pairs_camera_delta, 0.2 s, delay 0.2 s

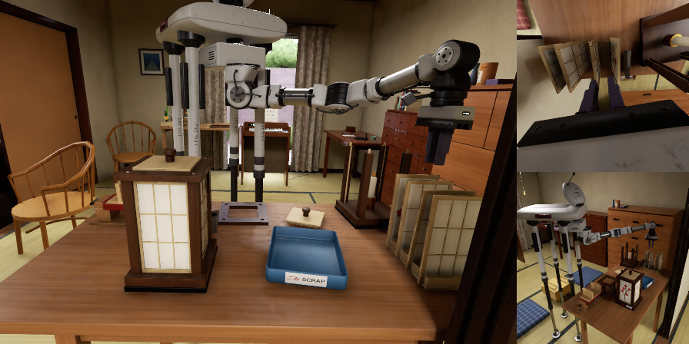R 415 -31 644, -6 97 23, -14 -23 96, 19. Base. Camera 386, 3 -96 -27

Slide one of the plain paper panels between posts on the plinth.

position x=-11 y=+14 z=-11 rotation rx=+0.0 ry=+8.3 rz=+0.2 | base forward=+0 left=+0 turn_left=+0.0
